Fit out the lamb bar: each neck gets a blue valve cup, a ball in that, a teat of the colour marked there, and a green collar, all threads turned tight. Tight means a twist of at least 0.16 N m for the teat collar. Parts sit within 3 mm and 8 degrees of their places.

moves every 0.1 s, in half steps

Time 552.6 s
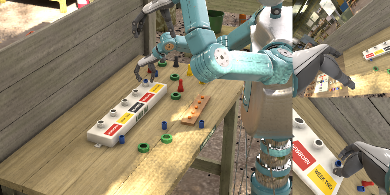C529 R494751748500600500404500529041t515519624i524575625m506576625e588716756 L505639608500600500599500484096t515512623i521394624m504394625e544641554

R502484501i500500501
R504474517
R511472541t500501500
R517482568
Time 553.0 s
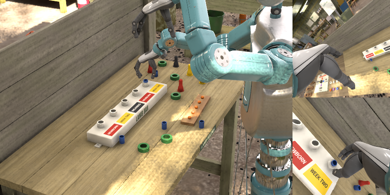C529 R495747752499600500404499529046t515516624i524577626m506577625e589714759 L505639608500600500599500484096t515512623i521394624m504394625e544641554

R521496587
R522508596
R523512599
R523514599
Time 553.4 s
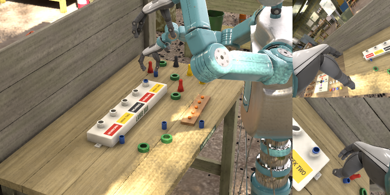C529 R499747769500600500404500529045t515517624i524577626m506577625e595710766 L505639608500600500599500484096t515512623i521394624m504394625e544641554

R523514599
R522518592
R520524580
R516526559
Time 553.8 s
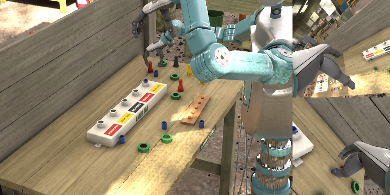C529 R504751790500600500404500529045t515517624i524577626m506577625e599707771 L505639608500600500599500484096t515512623i521394624m504394625e544641554

R509524534
R503518514
R501508503
hold
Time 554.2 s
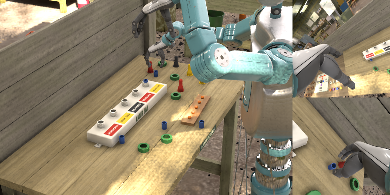C529 R506755796500600500404500529045t515517624i524577626m506577625e599707771 L505639608500600500599500484096t515512623i521394624m504394625e544641554

R500500500
hold
hold
R499510497t500505500i500495500m500496500
R499522497
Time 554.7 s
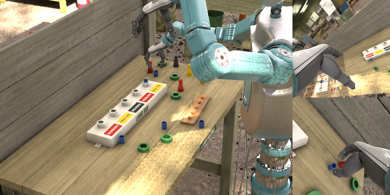C529 R506756796500600500404500529043t515518624i524576626m506576625e599707770 L505639608500600500599500484096t515512623i521394624m504394625e544641554

R500532500i500495500m500496500
R500534500t500504500i500495500m500496500
R498528499t500504500i500495500m500496500
R500516500t500504500i500494500m500496500
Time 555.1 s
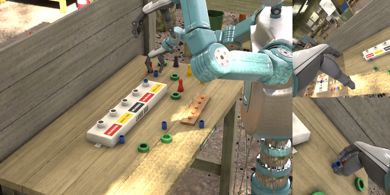C529 R506763796500600500404500529032t515523624i524569626m506571625e598709769 L505639608500600500599500484096t515512623i521394624m504394625e544641554

Rt500504500i500494500m500496500
R500502500t500504500i500494500m500496500
Rt500504500i500494500m500496500
R500500500t500504500i500494500m500496500
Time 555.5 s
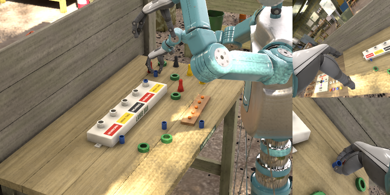C529 R506764796500600500404500529021t515528624i524562626m506566625e598709768 L505639608500600500599500484096t515512623i521394624m504394625e544641554

Rt500504500i500494500m500496500
Rt500499500i500499500m500496501
Rm500496500
Rm500495500
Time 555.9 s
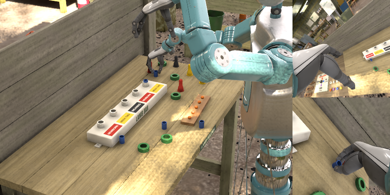C529 R506763796500600500404500529018t515528625i524559626m506562626e598709768 L505639608500600500599500484096t515512623i521394624m504394625e544641554

R500498500t500504499i500496499m500499499
R500486500t501508498i499494498m500499499
R498472495m500499499
R490454472t501508499i499496499m500498499e502488510
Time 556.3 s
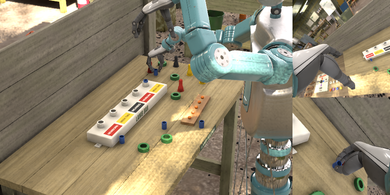C529 R506762796500600500404500529015t515529624i524558626m506560625e598709769 L505639608500600500599500484096t515512623i521394624m504394625e544641554

R482444445
R475446422i499495499
R468456406
R465464398t501505499m500499500
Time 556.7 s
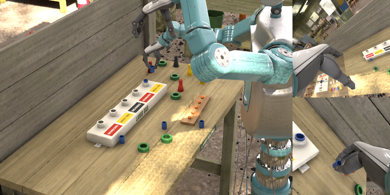C529 R500750780500600500404499529014t515530625i524559626m506560625e596708768 L505639608500600500599500484096t515512623i521394624m504394625e544641554

R466466396t501504499i499496499
R466468396m499500500
R466468396t501503499i500497499m500500499
R466468396t501503499m500501500
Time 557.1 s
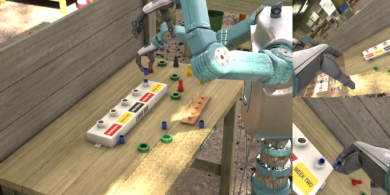C529 R493743758500600500404499529015t515529625i524559626m506560625e587710761 L505639608500600500599500484096t515512623i521394624m504394625e544641554

R465468398498500499500t501502499
R464472396
R465480398t501503500i499497499m500499500
R470508411t501505499i499496498
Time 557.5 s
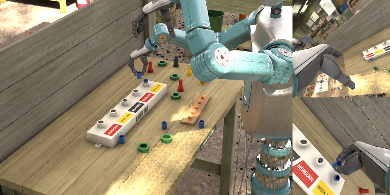C529 R485737736500600500404500529016t515528624i525558626m506561625e575710749 L505639608500600500599500484096t515512623i521394624m504394625e544641554

R479536432
R488544462
R497536488
R500520500
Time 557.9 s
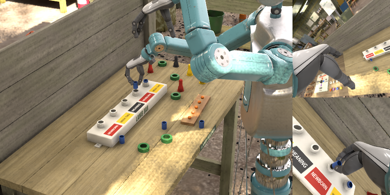C529 R482744726500600500404500530015t515529624i525558625m506560625e573712742 L505639608500600500599500484096t515512623i521394624m504394625e544641554

R500506500t501505499m500499499
Rt502506499m500498499
hold
Rt502507499i499495499
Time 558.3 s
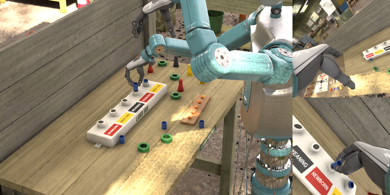C529 R482745726500600500404500529015t515529624i525558625m506560625e573713742 L505639608500600500599500484096t515512623i521394624m504394625e544641554

hold
hold
Rt501505499i498496499m500499500
Rt501504499
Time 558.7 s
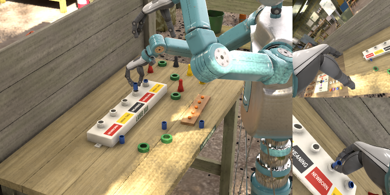C529 R482745726500600500404500529015t515530625i524558626m506560625e573713742 L505639608500600500599500484096t515512623i521394624m504394625e544641554

hold
Rt501503499m500500499
R500502500501500503500t501503499i500497499m500501500
R504504500505500513500t501503499
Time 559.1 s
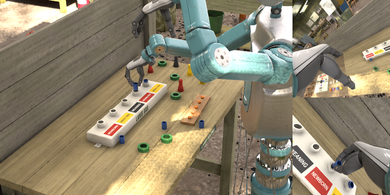C529 R482745726499600500404499529016t515529625i524559626m506560624e573713742 L505639608500600500599500484096t515512623i521394624m504394625e544641554

R507508499508500523500e534522517
R508508497506500522500t501505499i499496499m500499500
R505508498503500512500
R503508497501500503500
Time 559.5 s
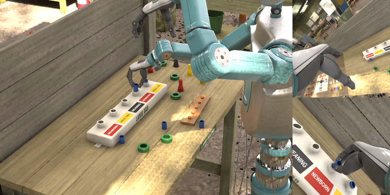C529 R483747726486599504406485529015t515529624i524559626m506560625e579717745 L505639608500600500599500484096t515512623i521394624m504394625e544641554

R501506498499500493500
R495508502494500482500
R489512506491500475500
R490512504494500482500
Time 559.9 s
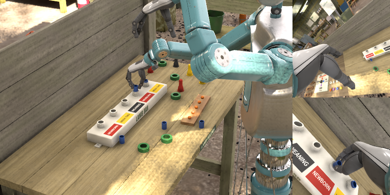C529 R483748726494600502405494529015t515529624i524559626m506560625e575714743 L505639608500600500599500484096t515512623i521394624m504394625e544641554

R496508500499500493500
R500504500
R500502500
Rt500503500
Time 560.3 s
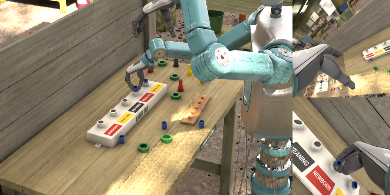C529 R482750726500600500404500529015t515529624i524559626m506560625e574714742 L505639608500600500599500484096t515512623i521394624m504394625e544641554

hold
Rt500503500i500497499
R500506500t501501500i500499500
R500512500t501500499i500501500m500501500
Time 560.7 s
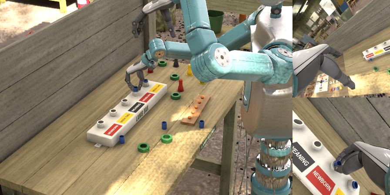C529 R482750726500600500404500529016t515528625i524558626m506560625e574714742 L505639608500600500599500484096t515512623i521394624m504394625e544641554

Rt501499499i500502500m500502500
Rt500498500i500502500m500503500
R500488500t500498500i500503500m500503500
R506476496t500495500i500508500m500506500
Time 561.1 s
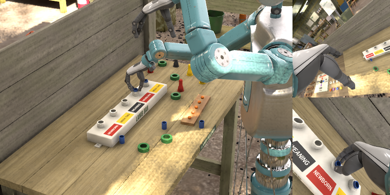C529 R482751726500600500404500529020t515527624i524560626m506562625e574714742 L505639608500600500599500484096t515512623i521394624m504394625e544641554

R526472479500496500500t500490500i499515499m500511500
R549476456500490500500t500490500i499514499m500512500
R567488439500482500500t500494500i500509499
R577498433500478500500t500498500
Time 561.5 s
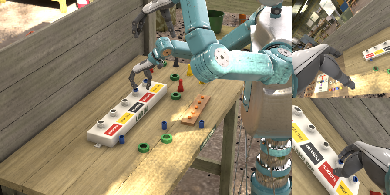C529 R491746718499600500403499522043t515517624i523576625m506575625e579717744 L505639608500600500599500484096t515512623i521394624m504394625e544641554

R582506431501474498500
R583508429499472497500e538522512
R584510431499472497500e538518512
R586510432500474500500e539520506
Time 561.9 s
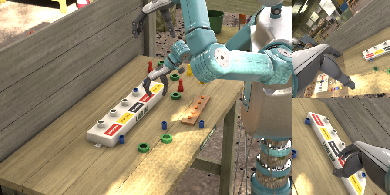C529 R509747703500600500400500503045t515517625i524577625m506576625e588722746 L505639608500600500599500484096t515512623i521394624m504394625e544641554

R587510435500474500500
R588510436499474497500
R588508437499472497500
R588508437501472498500
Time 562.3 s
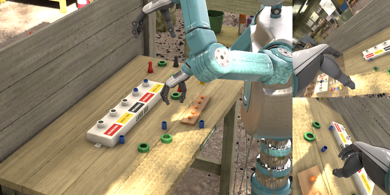C529 R525749691499600500401499486045t515517625i524577625m506576625e596727746 L505639608500600500599500484096t515512623i521394624m504394625e544641554

R589510440500474500500
R588510442498474499500
R581516448499478497500
R570522454501484498500
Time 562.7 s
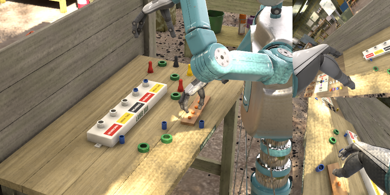C529 R546751677500600500406500465045t515517625i524577625m506576625e603730744 L505639608500600500599500484096t515512623i521394624m504394625e544641554

R548524468500490500500e521508496
R525522482
R509514495
hold
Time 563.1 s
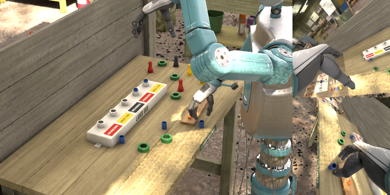C529 R553755672499600500408500461045t515517625i524577625m506576625e607732743 L505639608500600500599500484096t515512623i521394624m504394625e544641554

hold
hold
R497510501t500506500i500496500m500496500
R497522501
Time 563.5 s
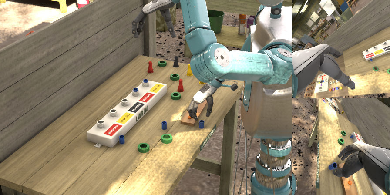C529 R553757672500600500408500461040t515519625i524575625m506574625e607731743 L505639608500600500599500484096t515512623i521394624m504394625e544641554

R500532500t500506500i500496500m500496500
R500534500t500505500i500496500m500496500
R499526502t500505500i500496500m500496500
R500514500t500504500i500496500m500496500
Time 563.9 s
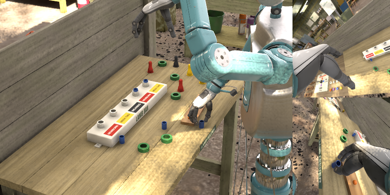C529 R553763672500600500408500461029t515526625i524570625m506569625e610732744 L505639608500600500599500484096t515512623i521394624m504394625e544641554

Rt500505500i500496500m500496500
R501502498t500505500i500496500m500496500
Rt500505500i500496500m500496500
R500500500t500504500i500496500m500496500
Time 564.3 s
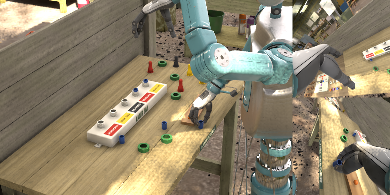C529 R553764672500600500408500461019t515531625i524565625m506564625e610732744 L505639608500600500599500484096t515512623i521394624m504394625e544641554

Rt500505500i500496500m500496500
Rt500500499i500501500m500496500
Rm500495500
Rt500505498i499497499m500499499
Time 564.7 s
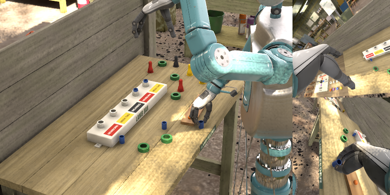C529 R553763672500600500408500461017t515531624i524565625m506561625e610732744 L505639608500600500599500484096t515512623i521394624m504394625e544641554

R500498500t501509498i499495499m500500499
R497488501t500507499i499496499
R492476503t501506499m500498499
R467466512t501506499i499495499m500497499
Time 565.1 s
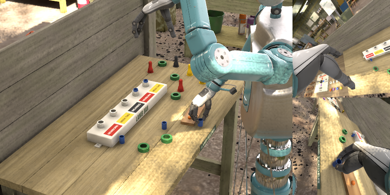C529 R551760673500600500408500461014t515534624i524565625m506561624e609732744 L505639608500600500599500484096t515512623i521394624m504394625e544641554

R438462523500502500500t501507498
R416466534500506500500t501508498
R406470536500506500500i500494499
R401474538500506500500
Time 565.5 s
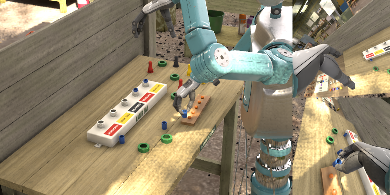C529 R533753680500600500407500464013t515534624i524565626m506560624e598728745 L505639608500600500599500484096t515512623i521394624m504394625e544641554

R399474537500508500500i499494498
R399476537500508500500e443468502
R398476539500506500500
R400476540499506502500t502508498
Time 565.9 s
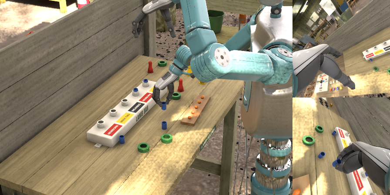C529 R511748688501600500405501469013t515534624i524564625m506560624e586721745 L505639608500600500599500484096t515512623i521394624m504394625e544641554

R401478538499508502500
R401478538501508503500t502509497
R399476537502506501500i499493498
R399476537500506500500
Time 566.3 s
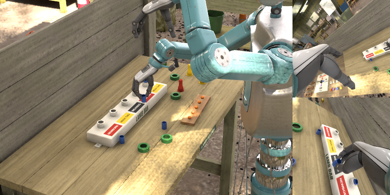C529 R490743697501600500403501474013t515535624i524565625m506560624e574714741 L505639608500600500599500484096t515512623i521394624m504394625e544641554

R401480538499506502500t502509497
R409492535501506503500t502510497m500497499
R421504532i499492498
R453518519
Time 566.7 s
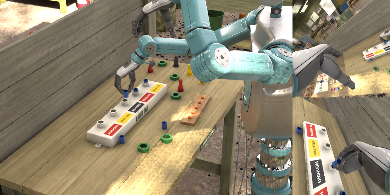C529 R473742703500600500403500477012t515535624i524565625m506560624e563704735 L505639608500600500599500484096t515512623i521394624m504394625e544641554

R482524507499502502500
R497518501
hold
hold
R500502500
